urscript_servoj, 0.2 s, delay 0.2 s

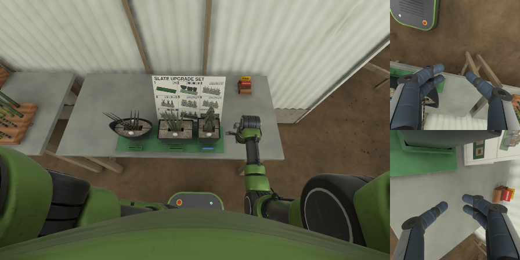R joints 2 -2 91 0 -95 -3, 510 -233 108, 55 1 -83, 83 0 55, 27, tips 0 -22 145, 12 22 147, -12 22 147. L joints 80 -26 136 -4 -69 -157, 145 501 263, 18 4 -98, -16 99 1, 40, tips 0 29 146, 12 -28 146, -12 -28 147. Torso joints 811. Base. Camera 93 1 995, 43 1 -90, 2 -100 0
servoj([0.0412, -0.0400, 1.5945, 0.0047, -1.6644, -0.0450]) # right
rq_move(200) # right
set_thumb([0.000, -0.022, 0.145]) # right
set_index([0.012, 0.022, 0.147]) # right
set_middle([-0.012, 0.022, 0.147]) # right
servoj([1.4037, -0.4492, 2.3745, -0.0774, -1.2035, -2.7432]) # left
rq_move(174) # left
set_thumb([0.000, 0.029, 0.146]) # left
set_index([0.012, -0.028, 0.146]) # left
set_middle([-0.012, -0.028, 0.147]) # left
set_torso([0.811])
set_base([0.000, 0.000, 0.0000])

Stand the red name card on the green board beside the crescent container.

servoj([0.0427, -0.0329, 1.5826, 0.0052, -1.6618, -0.0461]) # right
set_middle([-0.012, 0.023, 0.147]) # right
servoj([1.3883, -0.4506, 2.3756, -0.0904, -1.2037, -2.7287]) # left
set_thumb([0.000, 0.028, 0.146]) # left
set_index([0.012, -0.029, 0.146]) # left
set_middle([-0.012, -0.029, 0.147]) # left
set_base([0.015, -0.004, 0.0001])
